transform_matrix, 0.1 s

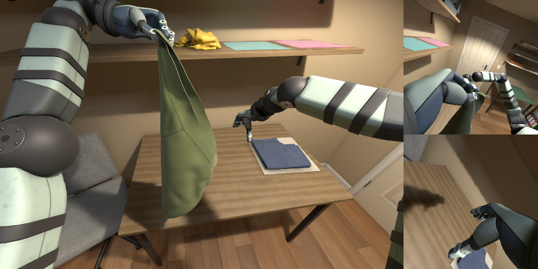R 591 -205 1160, 0 1 -100, 97 25 0, 81, tips 13 -11 103, 18 89 104, 3 90 105, -10 90 102. L 474 30 1484, -79 -50 -34, -53 85 -1, 0, tips 10 -32 105, 18 -41 105, 3 -42 106, -11 -38 102. Base. Head -5 38. Camera 143 -10 1513, 78 -7 -62, -8 -100 0
right matrix: -0.254 0.967 0.000 0.591 0.967 0.254 0.006 -0.205 0.005 0.002 -1.000 1.160; gripper: 0.081; thumb: 0.013 -0.011 0.103; index: 0.018 0.089 0.104; middle: 0.003 0.090 0.105; ring: -0.010 0.090 0.102
left matrix: -0.297 -0.534 -0.791 0.474 -0.176 0.845 -0.505 0.030 0.939 -0.011 -0.345 1.484; gripper: 0.000; thumb: 0.010 -0.032 0.105; index: 0.018 -0.041 0.105; middle: 0.003 -0.042 0.106; ring: -0.011 -0.038 0.102
base: 0.000 0.000 0.000
head: -0.085 0.662

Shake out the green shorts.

right matrix: -0.254 0.967 0.001 0.591 0.967 0.254 0.005 -0.203 0.004 0.002 -1.000 1.161; index: 0.018 0.090 0.104
left matrix: -0.295 -0.534 -0.792 0.473 -0.175 0.845 -0.505 0.033 0.939 -0.011 -0.343 1.485; thumb: 0.017 -0.066 0.087; index: 0.015 -0.020 0.095; middle: 0.004 -0.030 0.100; ring: -0.010 -0.039 0.103
